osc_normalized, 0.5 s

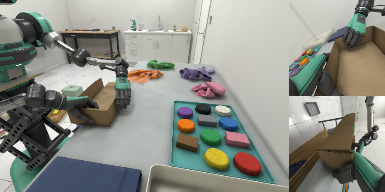R 562 -161 845, 68 -3 -73, 2 100 -3, 6, tips 14 35 124, 21 55 124, 5 57 124, -12 59 121, -27 56 109. L 614 -7 840, -8 -26 -96, -45 87 -20, 96, tips 15 27 115, 21 -120 115, 4 -120 117, -12 -121 113, -28 -116 93. Base. Camera 879 -609 1228, -18 86 -47, 98 21 0

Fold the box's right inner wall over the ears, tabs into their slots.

[0.000, 0.000, 0.000, 0.000, 0.000, 0.000, 0.99, -0.007, -0.023, 0.007, 0.000, 0.008, 0.007, -0.007, 0.005, 0.002, 0.000, 0.008, 0.000, 0.000, 0.000, 0.000, 0.028, 0.013, -0.009, 0.001, -0.001, 0.115, -1.00, 0.000, 0.000, 0.000, 0.000, 0.000, 0.000, 0.000, 0.000, 0.000, 0.000, 0.000, 0.000, 0.000, 0.000, 0.000, 0.000, 0.000, 0.000]
